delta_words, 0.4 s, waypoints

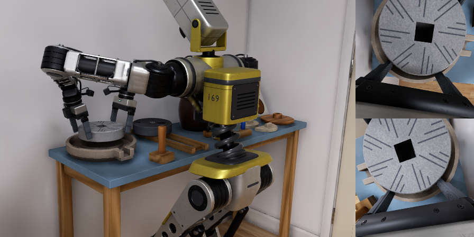R -229 433 1623, -19 97 -16, -61 1 79, 110. L -361 432 1522, 19 97 14, 61 0 -79, 110. Base. Camera 527, 1 23 97, 100 -2 0

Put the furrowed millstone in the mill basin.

R left 12 up 8 near 12 tipnear 1 ccw 1 tipleft 3 L right 15 up 4 away 12 tipaway 3 cw 1 tipright 2 B500500500
